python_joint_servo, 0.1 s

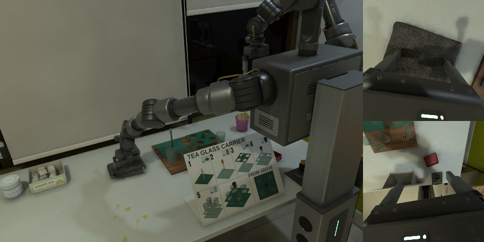R joints 151 7 -123 122 -38 40 -154, 380 -71 490, 0 0 -100, 0 -100 0, 110. L joints 70 37 -123 38 -22 13 -67, 675 535 43, 42 2 -91, 4 -100 0, 110. Torso joints 820. Base. Camera -620 858 913, 79 -41 -44, -49 -87 -7
right.servo_j([2.636, 0.129, -2.148, 2.129, -0.658, 0.702, -2.693])
right.gripper.move(0.110)
left.servo_j([1.225, 0.651, -2.142, 0.657, -0.393, 0.234, -1.161])
left.gripper.move(0.110)
torso.move(0.820)
base.move(0.000, 0.000, 0.000)

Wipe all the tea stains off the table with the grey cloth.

left.servo_j([1.221, 0.649, -2.141, 0.653, -0.389, 0.232, -1.160])
